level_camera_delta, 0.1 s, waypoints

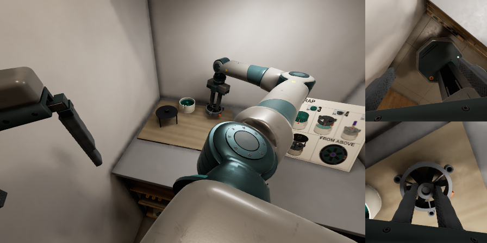R 203 529 729, 0 100 0, 66 0 -75, 33. L -222 226 113, 0 100 0, 86 0 51, 128. Base. Head -64 42. Camera 617, 0 67 74, 100 0 0

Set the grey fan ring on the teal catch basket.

R447443523500534500467 L500500500500499500500 B500500500 E501500
